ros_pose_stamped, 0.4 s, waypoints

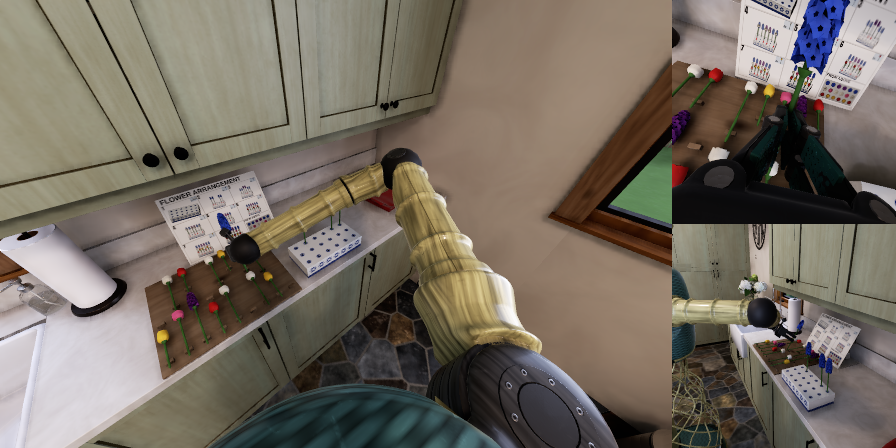R 808 -41 168, 77 10 -63, 13 -99 0, 5. Base. Camera 123 -46 769, 65 -41 -64, -53 -85 0
pose: {position: {x: 0.8076, y: -0.0413, z: 0.1678}, orientation: {x: -0.900, y: -0.060, z: -0.430, w: 0.029}}
gripper: {position: 0.0047}
base: {forward: 0.0000, left: 0.0000, turn_left: 0.000}

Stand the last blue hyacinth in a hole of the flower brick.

pose: {position: {x: 0.7948, y: -0.1978, z: 0.1711}, orientation: {x: -0.801, y: -0.054, z: -0.594, w: 0.043}}
gripper: {position: 0.0004}
